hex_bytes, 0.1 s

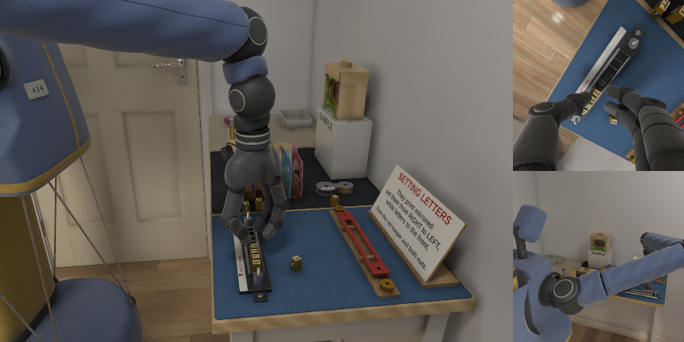R -3 412 633, 2 100 2, 78 -3 63, 22, tips 0 -23 177, 15 21 178, -15 21 178. Base. Camera 481, 0 41 91, 100 0 0

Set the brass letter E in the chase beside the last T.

72386C7DC7FB82A6E3CF2800800800800800800800800800800800800
